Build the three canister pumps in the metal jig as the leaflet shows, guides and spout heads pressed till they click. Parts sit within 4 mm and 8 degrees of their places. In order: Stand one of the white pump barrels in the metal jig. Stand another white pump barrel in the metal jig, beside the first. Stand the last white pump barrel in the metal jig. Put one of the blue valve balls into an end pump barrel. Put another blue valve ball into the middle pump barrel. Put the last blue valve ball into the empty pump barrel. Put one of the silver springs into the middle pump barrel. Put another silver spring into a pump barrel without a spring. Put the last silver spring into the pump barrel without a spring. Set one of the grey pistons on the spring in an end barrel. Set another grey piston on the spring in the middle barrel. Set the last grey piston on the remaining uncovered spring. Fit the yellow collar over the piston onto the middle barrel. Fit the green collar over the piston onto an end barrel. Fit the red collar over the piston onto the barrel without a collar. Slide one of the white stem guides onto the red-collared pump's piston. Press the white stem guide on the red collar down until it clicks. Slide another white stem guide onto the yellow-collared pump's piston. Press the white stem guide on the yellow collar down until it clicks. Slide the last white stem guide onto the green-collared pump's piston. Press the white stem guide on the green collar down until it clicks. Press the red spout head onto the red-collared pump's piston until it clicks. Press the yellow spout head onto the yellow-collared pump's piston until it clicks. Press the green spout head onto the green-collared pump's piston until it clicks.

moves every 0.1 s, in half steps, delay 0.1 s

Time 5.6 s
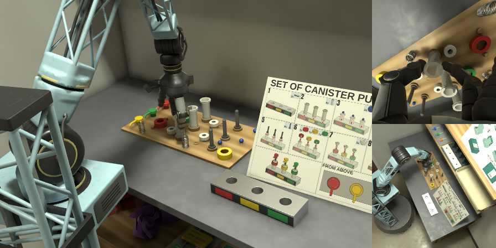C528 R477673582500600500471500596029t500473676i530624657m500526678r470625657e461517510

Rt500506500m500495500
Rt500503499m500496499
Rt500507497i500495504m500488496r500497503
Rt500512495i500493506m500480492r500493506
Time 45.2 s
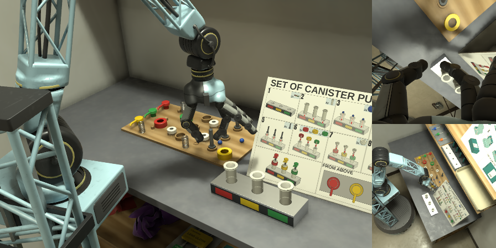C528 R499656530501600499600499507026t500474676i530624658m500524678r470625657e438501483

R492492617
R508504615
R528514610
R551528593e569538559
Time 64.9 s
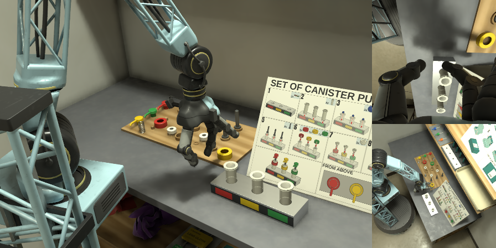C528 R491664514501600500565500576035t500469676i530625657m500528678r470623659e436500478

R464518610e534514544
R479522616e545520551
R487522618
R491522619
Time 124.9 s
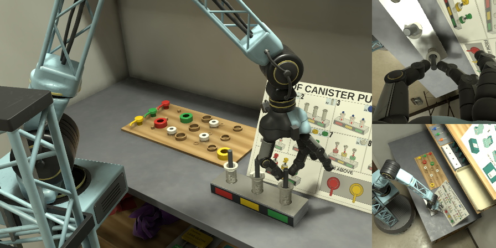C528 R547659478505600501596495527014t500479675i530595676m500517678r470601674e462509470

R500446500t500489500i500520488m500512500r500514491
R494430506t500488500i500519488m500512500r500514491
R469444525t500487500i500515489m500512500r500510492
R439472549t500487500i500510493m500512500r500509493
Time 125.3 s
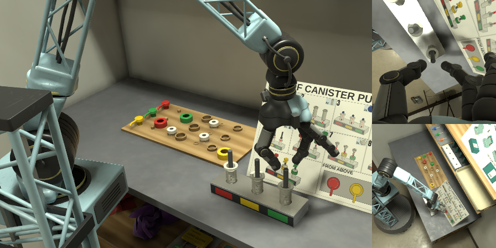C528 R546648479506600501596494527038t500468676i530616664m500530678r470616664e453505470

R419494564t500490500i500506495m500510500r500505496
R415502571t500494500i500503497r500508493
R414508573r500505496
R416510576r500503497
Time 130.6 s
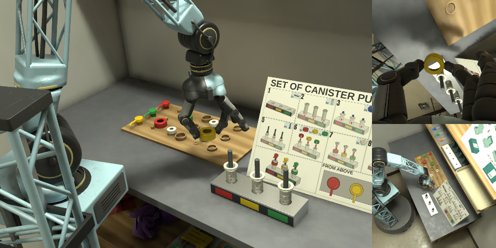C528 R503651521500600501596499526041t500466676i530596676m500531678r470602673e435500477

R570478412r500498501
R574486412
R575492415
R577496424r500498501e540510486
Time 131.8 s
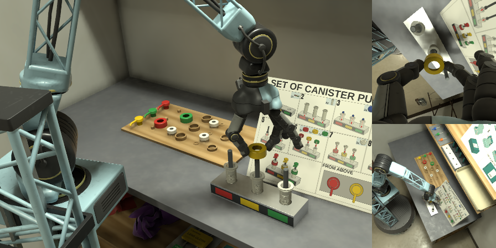C528 R531649491501600501596499526041t500466676i530595677m500531678r470600675e448503472

R497506501
R497516501498500499500
R497534501
R499550502
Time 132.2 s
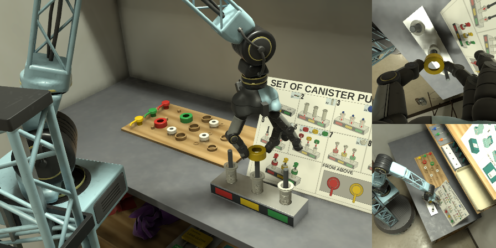C528 R531652491501600500596499526041t500466676i530595677m500531678r470600675e450504472

R499556502
R500554500
R498542499
R498534499
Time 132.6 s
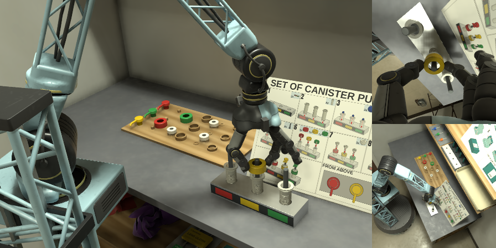C528 R531663491501600500596499526041t500466676i530595677m500531678r470600675e457507474

R498528499
R500526500
R500524500
R500518500
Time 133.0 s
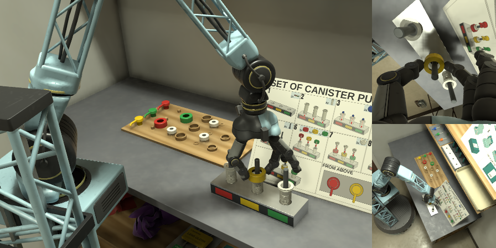C528 R531668492501600500596499526041t500466676i530595677m500531678r470600675e461508475

hold
hold
R500500500
hold
hold
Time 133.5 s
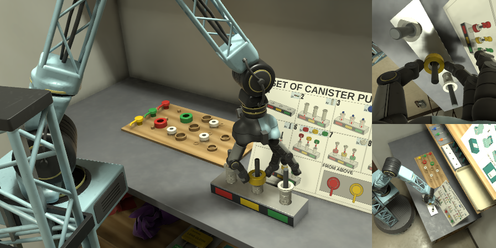C528 R531669491501600500596499526041t500466676i530595677m500531678r470600675e462509475

Rt500506499m500490498
R500498500t500501500m500499500
Rt500499500m500501500
hold
Rt500499500m500500499
Rt500499500m500501500
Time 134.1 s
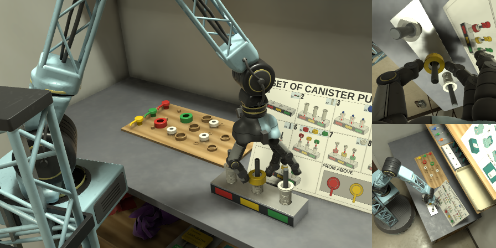C528 R531669491501600500596499526045t500465676i530595677m500534678r470600675e462509475

Rt500495500i500502499m500504500r500502499
R500496500t500496500i500507496m500503500r500506497
R500484500t500494500i500513493m500505500r500511493
R499468502t500495500i500517490m500505500r500513491
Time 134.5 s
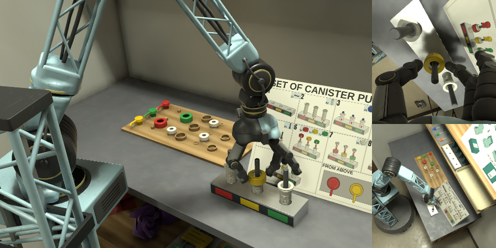C528 R531669491501600500596499526052t500461676i530599675m500537678r470603673e461508475

R495446504i500516490r500516488
R481434514i500515489r500514490
R451444537i500511491r500510492
R425464559i500508494r500505496
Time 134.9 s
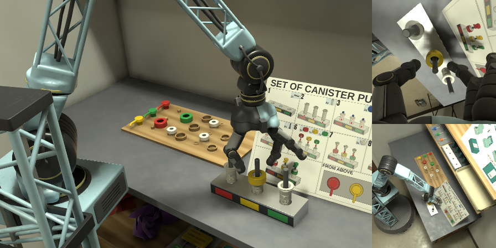C528 R528658493502600500596499526060t500458676i530618662m500541678r470621660e450504474

R414476573r500503498
R416482577i500502498
R422488583i500501499
R430498588502500501500
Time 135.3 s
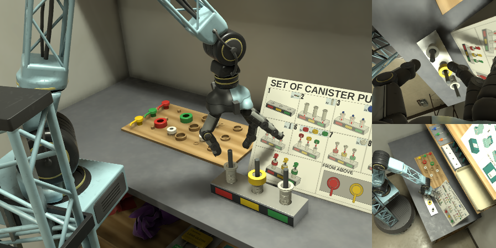C528 R512653508502600500596498526060t500457676i530624658m500541678r470624658e438500476

R442506596r500502498
R448512600
R457518606e524510533
R463524607
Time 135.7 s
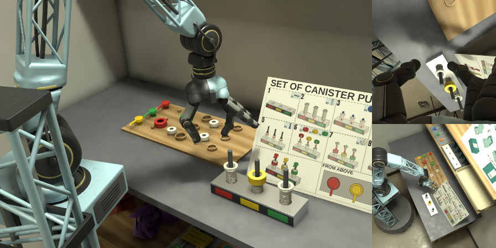C528 R500655527502600500596498526060t500457676i530625657m500541678r470623659e438501482

R470528607
R473532607
R476532609
R477532607
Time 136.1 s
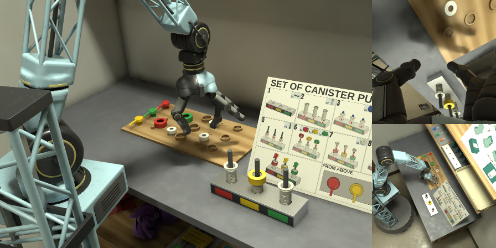C528 R494660548501600500597499526060t500457676i530625657m500541678r470623659e445505493

R479532608
R479532608
R480532607
R480530607
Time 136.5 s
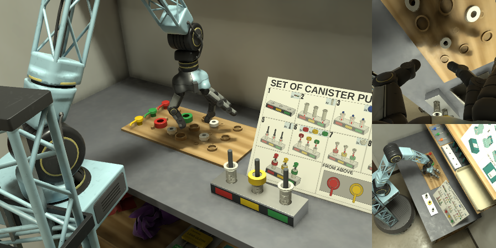C528 R490667570501600500597499526060t500457676i530625657m500541678r470623659e451512508

R482530608
R481528609e518544571
R481528609e516546570
R483526606
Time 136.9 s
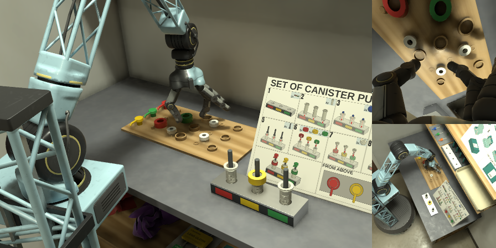C528 R486673592500600500597500526060t500457676i530625657m500541678r470623659e454521523

R482524601
R483522587500498500500
R490514563
R495508537
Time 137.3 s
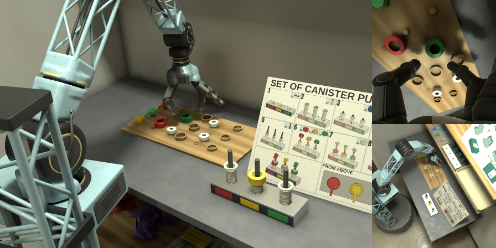C528 R483677611500600499596500527060t500457676i530625657m500541678r470623659e455529535

R497502515
R499500504
hold
hold
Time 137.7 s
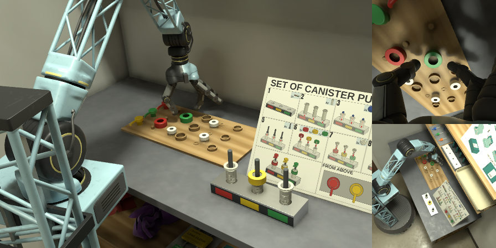C528 R482678615500600499596500527060t500457676i530625657m500541678r470623659e455530537

R499508497
R498516499
R497524498
R498528499t500502500m500498500r500502498
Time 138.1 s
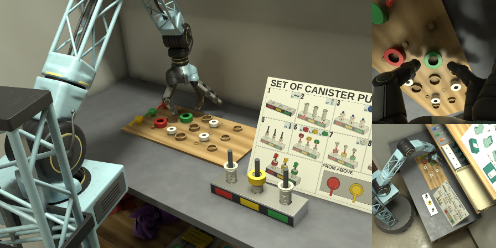C528 R482680615500600500596500527060t500457676i530625657m500541678r470623659e455531538

R499526497t500505500m500495500
R500520500
R500510500t500505500m500495500
Rt500505500m500495500
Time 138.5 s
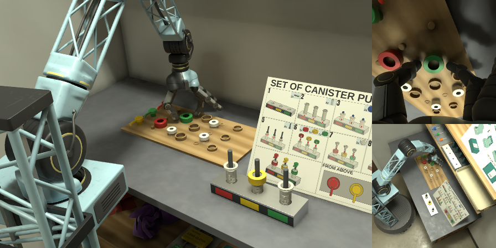C528 R482685614500600500596500527052t500461676i530625657m500537678r470622659e456533540

Rt500505500m500495500
Rt500505500m500495500
Rt500501500m500499500
Rt500504499i500497502m500492498r500501499
Rt500509498i500493506m500486496r500498502
Rt500512497i500493506m500481495r500494505
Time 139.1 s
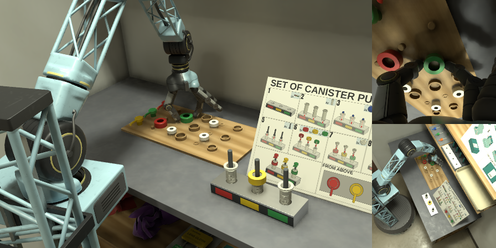C528 R482685614500600500596500527044t500465676i530623658m500532678r470621660e456533540

Ri500492506m500483495r500492507
R500492500t500513496i500492506m500482495r500491506
R498480499i500492506r500493505
R501464484502504501500i500492505r500493505
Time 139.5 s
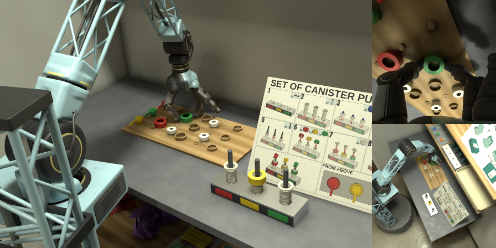C528 R482684614500600500596500527042t500466676i530614666m500532678r470611668e455532539

R508452455502506501500t500512497i500492505r500492505
R514448423500510500500i500492505r500496503
R517454401500510500500i500492505
R517460391500510500500i500492504r500499500e492448421
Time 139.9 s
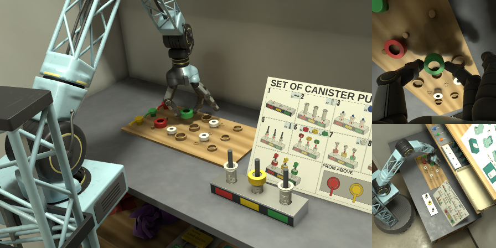C528 R484675604500600501598500522042t500466676i530604672m500532678r470605672e453523527

R519464388499508502500i500494503r500502499
R520466386497508501500
R519468388497506501500i500496502
R519468388499506502500
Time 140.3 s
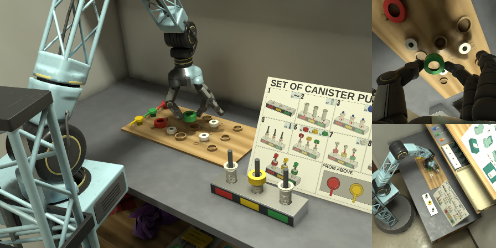C528 R487668581501600501599499516042t500466676i530597675m500532678r470605672e450513511

R520470386499506502500
R521472384497508501500
R520470386497508501500
R521470387500508500500
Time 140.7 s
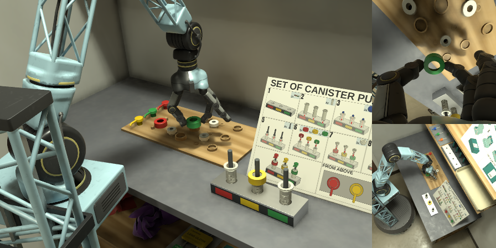C528 R491662558501600501599499512042t500466676i530595677m500532678r470606672e444506496

R523470386500508500500
R524472387497508501500
R528472389497508501500
R534474391497508501500
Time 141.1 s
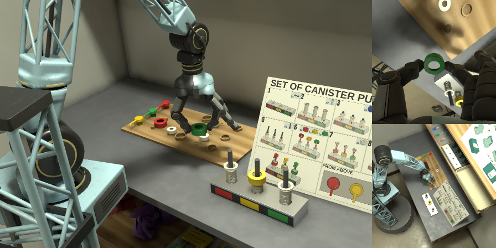C528 R495657536501600501600499507042t500466676i530595677m500532678r470606672e437501483

R539474389498508499500
R543476392497508501500
R550476394497508501500
R559480400497508501500
